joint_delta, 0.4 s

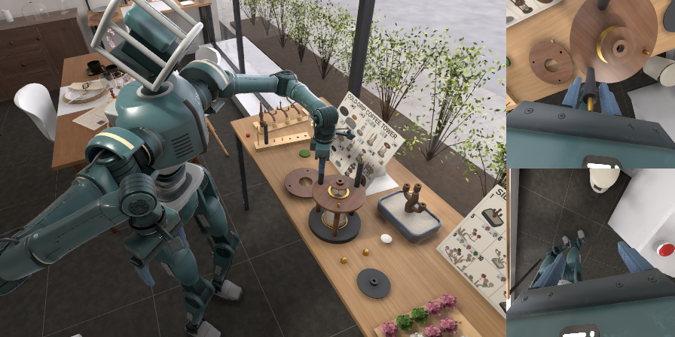R joints 99 95 -73 133 -72 109 48, 268 -369 431, 0 0 -100, -12 -99 0, 97. L joints 67 49 -70 101 -104 95 57, 468 242 263, 0 1 -100, 16 -99 -1, 34. Torso joints 492. Base. Camera 651 -659 1053, -34 67 -66, 91 40 -7

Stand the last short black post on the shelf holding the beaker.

L509501505504508512502501 B500500500
